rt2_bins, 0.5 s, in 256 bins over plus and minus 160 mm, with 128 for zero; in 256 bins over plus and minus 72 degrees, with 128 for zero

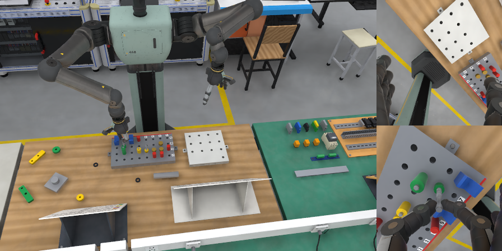R 450 -144 106, 0 -1 -100, -80 -60 0, 3, tips 0 -11 144, 23 87 141, 0 9 146, -23 83 142. L 405 329 354, 0 0 -100, 72 -69 0, 126, tips 0 76 145, 23 -74 147, 0 -74 147, -23 -74 147. Base. Camera 1440 21 1379, -63 12 -77, 13 99 4

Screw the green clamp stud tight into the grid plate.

0 128 128 128 128 128 22 255 128 128 128 128 124 130 128 128 128 128 125 130 128 128 128 128 128 128 0 128 128 128 128 128 128 128 128 128 128 128 128 128 128 128
